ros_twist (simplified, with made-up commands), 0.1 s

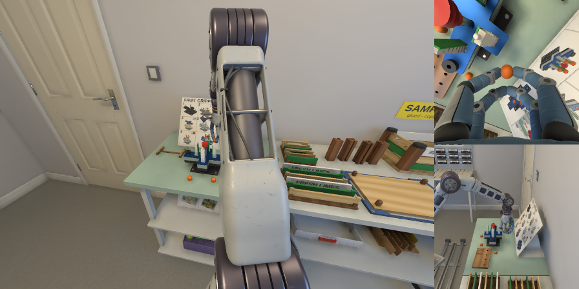R 727 -454 117, 0 -1 -100, 88 -47 1, 15, tips 18 -14 146, 18 17 146, -18 5 142, -18 -4 142. Base. Head -52 31. Camera 295 119 511, 52 -68 -51, -79 -61 0

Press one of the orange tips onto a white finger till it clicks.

twist: {linear: {x: 0.012, y: 0.126, z: 0.159}, angular: {x: 0.02, y: 0.01, z: 0.64}}
gripper: {position: 0.001}
thumb: {thumb_x: 0.000, thumb_y: 0.000, thumb_z: 0.000}
index: {index_x: 0.000, index_y: 0.000, index_z: 0.000}
middle: {middle_x: 0.000, middle_y: 0.000, middle_z: 0.000}
ring: {ring_x: 0.000, ring_y: 0.000, ring_z: 0.000}
cmd_vel: {linear: {x: 0.000, y: 0.000}, angular: {z: 0.00}}
head: {pan: 0.00, tilt: 0.00}
